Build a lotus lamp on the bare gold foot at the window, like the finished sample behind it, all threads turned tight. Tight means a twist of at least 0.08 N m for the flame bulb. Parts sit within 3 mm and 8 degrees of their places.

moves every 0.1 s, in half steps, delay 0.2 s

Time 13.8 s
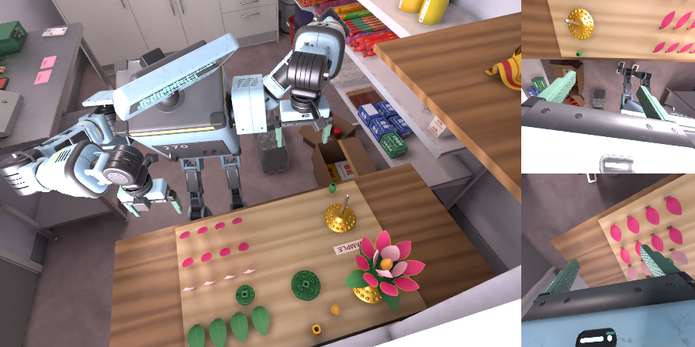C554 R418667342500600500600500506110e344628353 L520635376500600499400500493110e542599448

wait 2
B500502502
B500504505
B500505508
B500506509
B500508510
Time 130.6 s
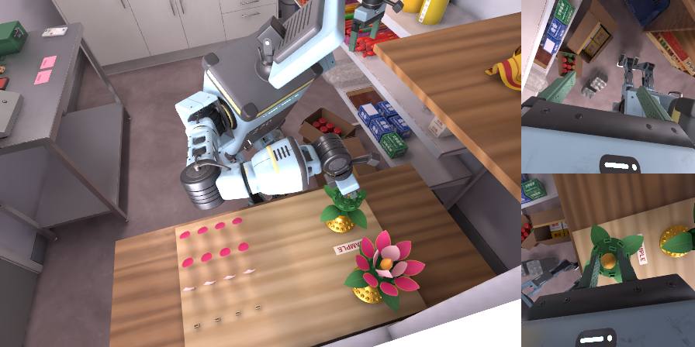C554 R557672358540591510524500403032e460632341 L584635493500600500425500434110e570609564

R498502501493412513500
R498502501490404513500
R498500501488400510500
R497500503485402507500
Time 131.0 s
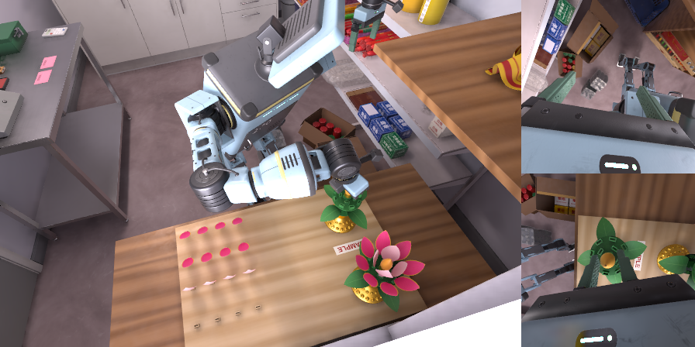C554 R557672358524594522569500427032e470636343 L584635493500600500425500434110e570609564

R497500500484402505500
R499500498484400503500e546488525
R499500498484400500500
R497498497483402495500
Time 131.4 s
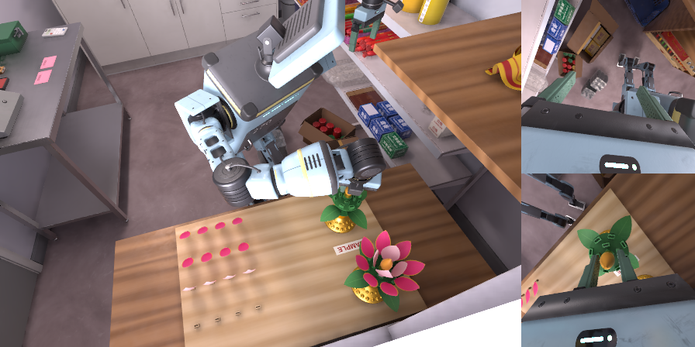C554 R556672358501598521600500495032e481635348 L584635493500600500425500434110e570609564

R499500498487400493500e509492508
R499500498488400492500
R499500498488400489500
R500500497492402486500e482498491
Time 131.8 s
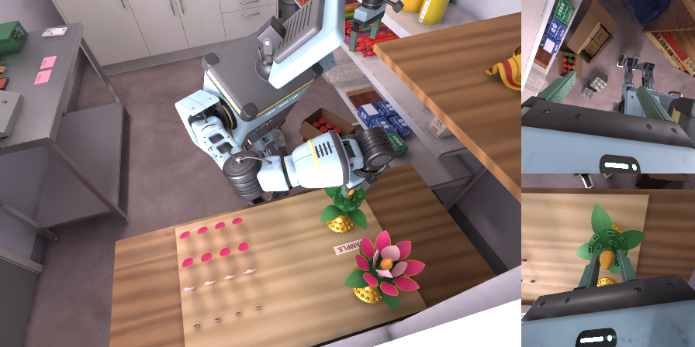C554 R556672358494600508576500565032e484634349 L584635493500600500425500434110e570609564

R502500499495428491500
R500498500498466494488
hold
hold
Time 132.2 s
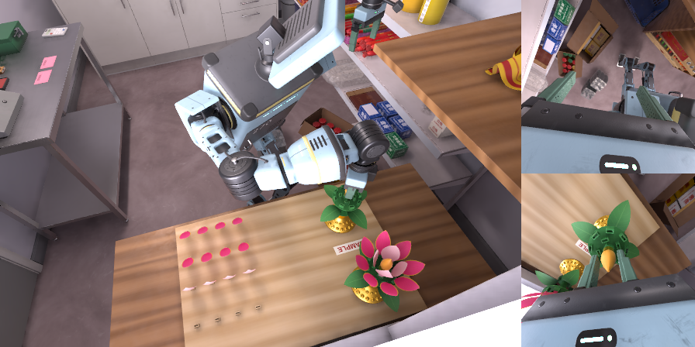C554 R556672358500600500526500597032e481634348 L584635493500600500425500434110e570609564

hold
hold
hold
R502502499500546500500
R502502499500594500500
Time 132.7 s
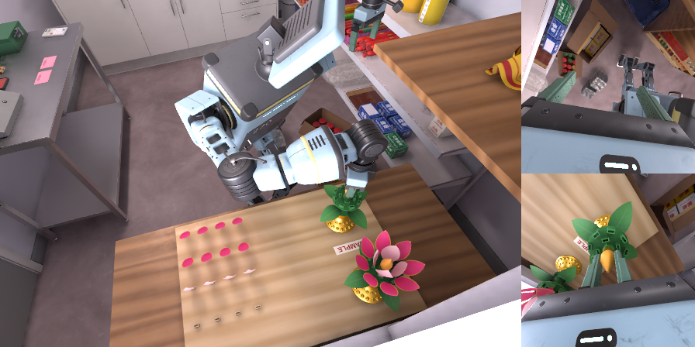C554 R556672358500600500525500597023e481634348 L584635493500600500425500434110e570609564

R500504500500610500500
R500504500500610500500
R500506500502608499500
R500506500502610499500e496490501
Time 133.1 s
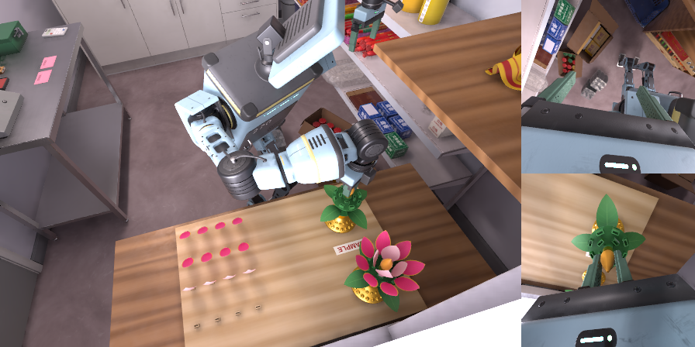C554 R556672358500600499585500553023e481633348 L584635493500600500425500434110e570609564

R503506500500610500500
R503506500500608500500
R503506500500608500500
R503506500500610500500e497484505
